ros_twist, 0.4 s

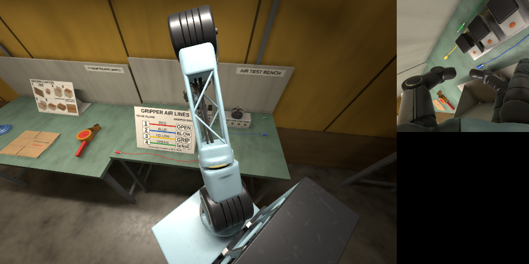R 741 -337 1020, 49 4 -87, -87 5 -48, 27, tips 0 -26 158, 30 122 159, 0 24 160, -30 122 159. Base. Camera 1 155 1710, 52 -41 -75, -62 -78 0

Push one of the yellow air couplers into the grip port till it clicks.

twist: {linear: {x: 0.177, y: 0.064, z: -0.069}, angular: {x: 0.72, y: 0.41, z: -0.46}}
gripper: {position: 0.027}
thumb: {thumb_x: 0.000, thumb_y: 0.000, thumb_z: 0.000}
index: {index_x: 0.000, index_y: 0.000, index_z: 0.000}
middle: {middle_x: 0.000, middle_y: 0.000, middle_z: 0.000}
ring: {ring_x: 0.000, ring_y: 0.000, ring_z: 0.000}
cmd_vel: {linear: {x: 0.000, y: 0.000}, angular: {z: 0.000}}
